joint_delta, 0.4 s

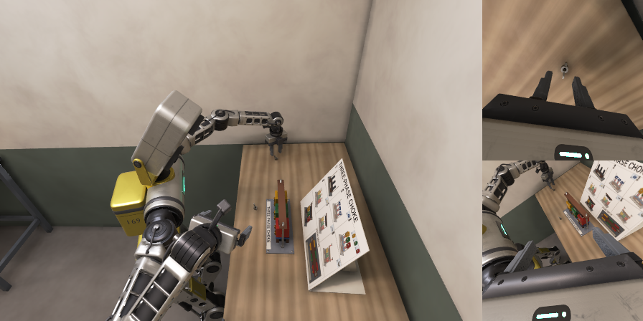R joints 93 109 -45 128 -30 79 -17, 245 -263 394, 38 72 -58, 83 -54 -13, 110. L joints 91 43 -109 45 -77 78 106, 563 427 57, -1 1 -100, 96 27 -1, 40. Torso joints 420. Base. Camera 251 -742 988, 8 77 -63, 98 -16 -8

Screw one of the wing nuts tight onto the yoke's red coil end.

L482491504469508490502500 B500500500
